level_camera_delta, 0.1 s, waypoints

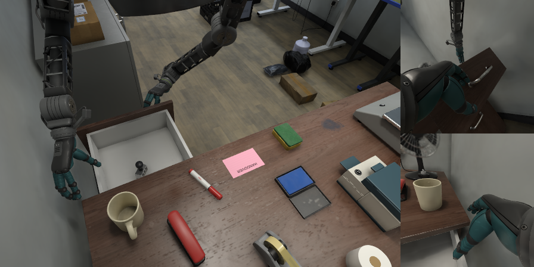R -320 634 321, 40 89 -20, -21 -12 -97, 96, tips 15 -12 123, 21 106 124, 4 106 125, -13 107 122. L -207 783 760, -22 73 -65, 29 68 67, 58, tips 15 -10 124, 24 -83 126, 7 -83 125, -10 -41 66. Camera 1405, 2 78 62, 100 -3 0

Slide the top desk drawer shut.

R500500500 L501504501501500499499t500500500i500500500m500501500r500500500
